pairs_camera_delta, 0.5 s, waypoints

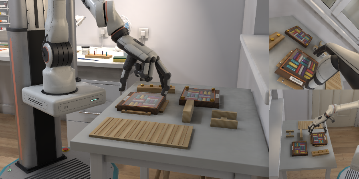R 30 -4 1148, -2 97 23, 96 8 -26, 134, tips 21 -11 176, 34 144 178, 9 144 178, -14 59 85, -31 58 78. Base. Camera 377, 1 -96 -27

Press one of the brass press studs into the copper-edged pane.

position x=+0 y=-16 z=-5 rotation rx=+0.1 ry=-0.1 rz=+0.2 thumb thumb_x=+0 thumb_y=+0 thumb_z=+0 index index_x=+0 index_y=-1 index_z=+0 middle middle_x=+0 middle_y=+0 middle_z=+0 ring ring_x=+0 ring_y=-2 ring_z=+8 little little_x=+2 little_y=-2 little_z=+7
